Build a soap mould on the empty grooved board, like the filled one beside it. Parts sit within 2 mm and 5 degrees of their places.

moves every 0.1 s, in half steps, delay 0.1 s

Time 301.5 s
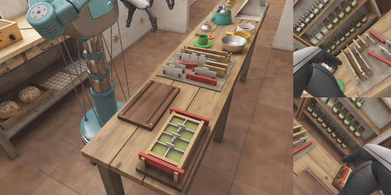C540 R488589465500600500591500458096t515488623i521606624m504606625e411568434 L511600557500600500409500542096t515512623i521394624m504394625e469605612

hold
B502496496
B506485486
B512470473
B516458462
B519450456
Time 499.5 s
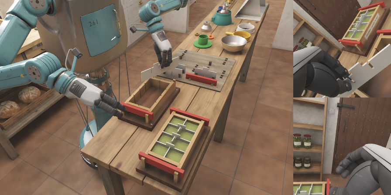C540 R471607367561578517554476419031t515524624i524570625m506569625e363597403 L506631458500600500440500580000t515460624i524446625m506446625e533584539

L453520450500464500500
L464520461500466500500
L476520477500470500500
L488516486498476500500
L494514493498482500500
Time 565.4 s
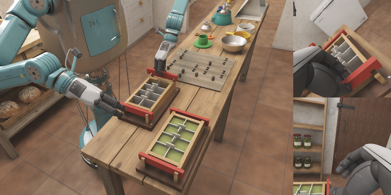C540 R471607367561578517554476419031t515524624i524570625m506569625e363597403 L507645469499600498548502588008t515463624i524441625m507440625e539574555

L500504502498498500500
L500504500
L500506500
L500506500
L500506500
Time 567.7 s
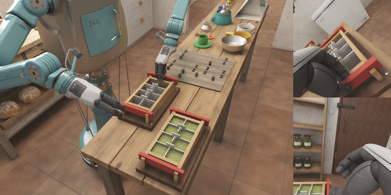C540 R471607367561578517554476419031t515524624i524570625m506569625e363597403 L507651470498600497547504588009t515464625i524441626m507440625e538578556

Lt500502500i500497500m500497500
Lt500503500i500497500m500497500
Lt500505500i500497500
Li500499500
hold
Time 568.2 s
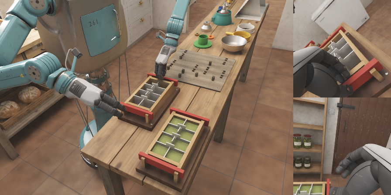C540 R471607367561578517554476419031t515524624i524570625m506569625e363597403 L507651470498600497547504588016t515468625i524437625m507437625e538578556

hold
L500494500
L500482500i500499500
L500464500
L500448500500502500500
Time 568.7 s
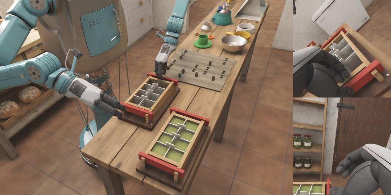C540 R471607367561578517554476419031t515524624i524570625m506569625e363597403 L507648470498600497547504588019t514470625i524436625m507436625e538577556

L500442500e506466507
L500446500
L500464500
L500484500
hold
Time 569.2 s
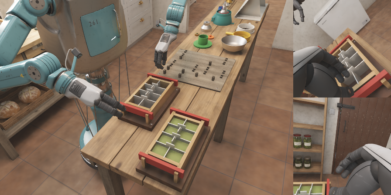C540 R471607367561578517554476419031t515524624i524570625m506569625e363597403 L508636470499600497547504588019t515470625i524436625m507436625e539570558

hold
L506484509t501502500i500498500m500498500
L513466521t501507500i500493500m500492500
L518450533t500513500i500487500m500487500
L520444538t500516500i500484500m500484500
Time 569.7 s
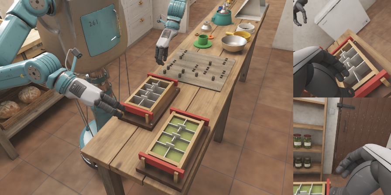C540 R471607367561577517554476419031t515524624i524570625m506569625e363597403 L509631473498600497547504588027t515474625i524432625m507432625e539568561

L522442538
L521444536
L517454529
L512466522e495482524
L507482511e497486515
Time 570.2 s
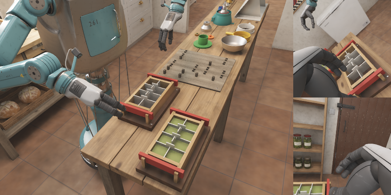C540 R471607367561577517554476419031t515524624i524570625m506569625e363597403 L514617482498600497547504588055t515488625i524418625m507418625e538563573

L503494503
hold
hold
hold
hold
